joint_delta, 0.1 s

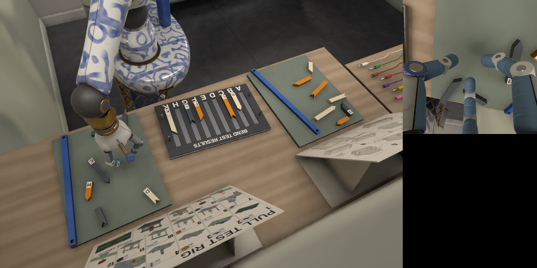R joints -4 31 -37 106 26 52 59, 465 -179 79, 0 3 -100, -26 -97 -3, 38, tips 0 -27 147, 23 13 146, -23 14 147. Torso joints 558. Base. Camera 846 -123 751, -44 23 -87, 42 91 3

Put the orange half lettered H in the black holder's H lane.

R578556508408518539467500t500500499i500500500m499499499 B500500500
